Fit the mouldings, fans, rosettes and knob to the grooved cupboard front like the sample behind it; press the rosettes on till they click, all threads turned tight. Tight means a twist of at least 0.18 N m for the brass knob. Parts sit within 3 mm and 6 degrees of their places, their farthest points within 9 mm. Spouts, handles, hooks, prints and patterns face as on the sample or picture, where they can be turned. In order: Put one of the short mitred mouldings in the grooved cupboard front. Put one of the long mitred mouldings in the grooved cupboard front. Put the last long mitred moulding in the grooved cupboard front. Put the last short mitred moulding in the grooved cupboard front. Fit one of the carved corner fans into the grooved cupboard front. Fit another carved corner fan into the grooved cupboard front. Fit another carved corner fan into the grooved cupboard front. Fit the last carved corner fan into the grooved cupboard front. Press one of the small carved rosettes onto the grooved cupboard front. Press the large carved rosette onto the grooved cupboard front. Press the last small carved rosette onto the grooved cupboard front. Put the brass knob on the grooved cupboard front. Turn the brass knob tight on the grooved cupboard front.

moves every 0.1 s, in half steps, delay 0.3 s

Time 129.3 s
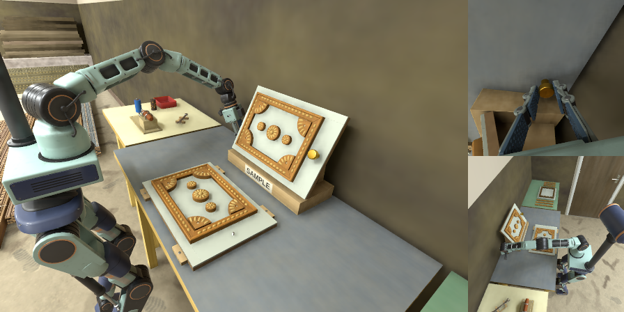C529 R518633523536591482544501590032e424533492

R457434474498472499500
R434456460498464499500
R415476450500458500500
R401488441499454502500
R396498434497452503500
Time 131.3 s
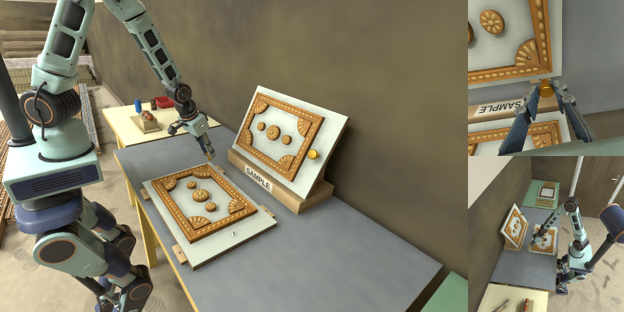C529 R479617467530592526434500575032e420478421

R527500409500462500500e502540381
R530502393500454500500e497554372
R534500384500450500500
R535500380500450500500
R533502379499450502500
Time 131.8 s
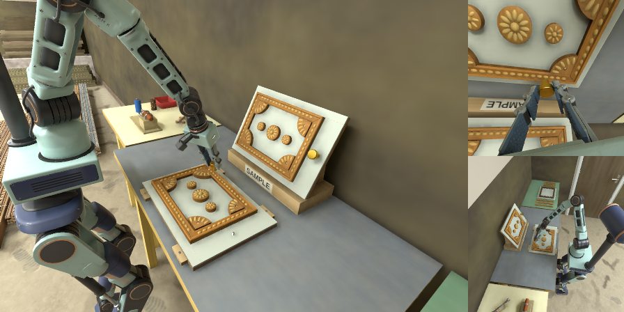C529 R485617445519592535412500548032e423485392

R532502383497450501500
R532502383498448499500
R534500384498448499500
R534502384498450499500
R534506384497450501500
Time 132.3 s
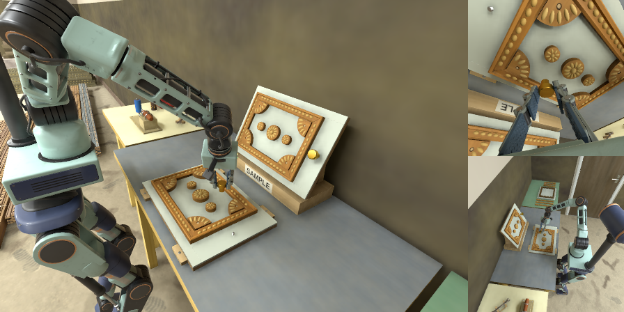C529 R495617412500591541400499502032e423504364

R528512397497452501500
R523516418497458501500
R515520452498470499500
R509522480496480498500
R503518497496488498500
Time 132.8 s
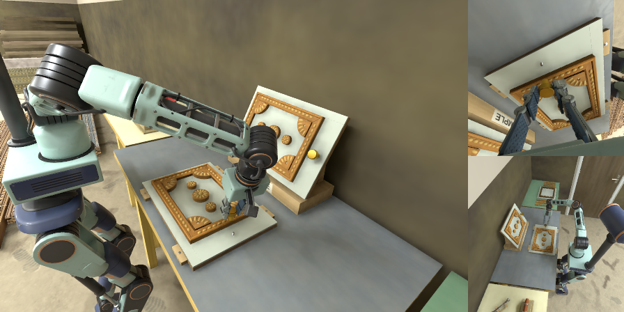C529 R503619382482591537410499457032e432524358

hold
hold
R500498500500500500500
hold
R502502501502500501500
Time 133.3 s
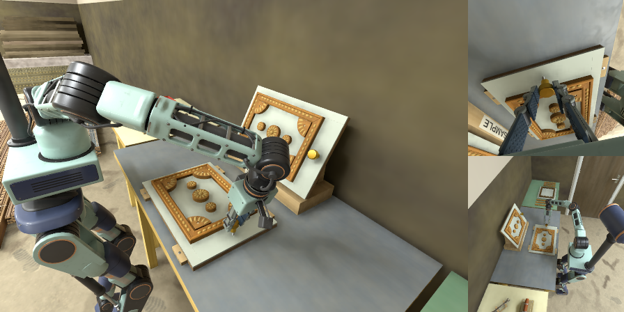C529 R505623378478592533416499445032e437531360

R505506504503500499500
R505510504
R502510501
R500512500
R500512500
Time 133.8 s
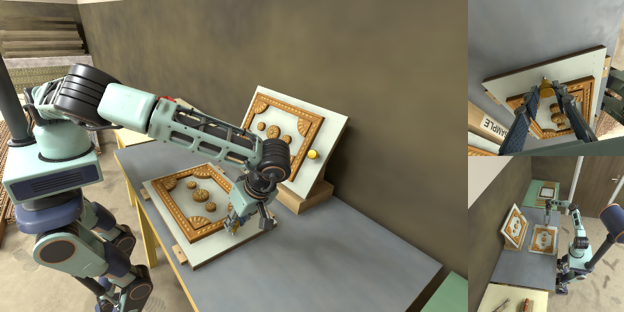C529 R505623378478591534416500445032e438532360

R500510500
R501508498
R501512498
hold
R500514500
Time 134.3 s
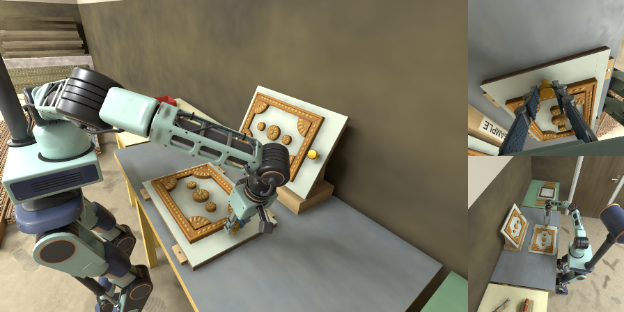C529 R505626378478591534416500445032e438533360

hold
hold
hold
R501502498500502500500
R501502498500516500500e486498487
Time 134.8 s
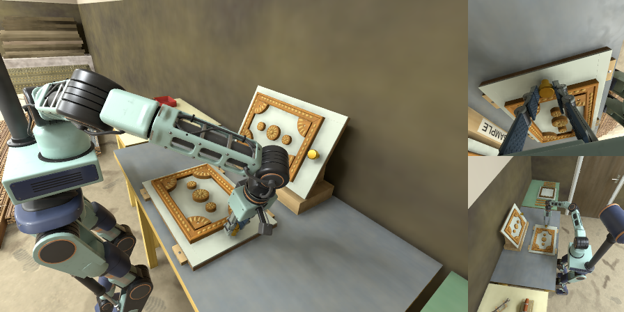C529 R505627378478591534416500445032e438534360

R499502497498532499500
R497502497500544500500
R497502497500552500500
R497502497500556500500
R497502497500554500500
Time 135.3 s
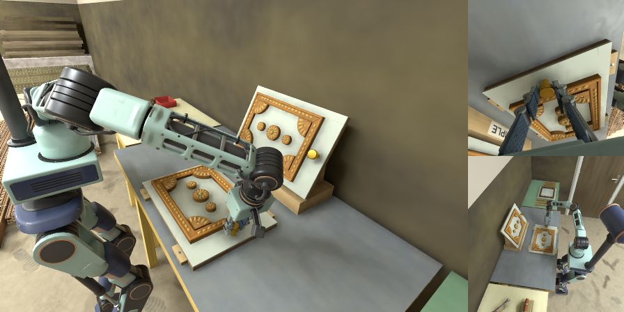C529 R505627378484591537409500459032e436533357

R497498497500544500500
R499496497500532500500
R499496497500518500500
hold
hold
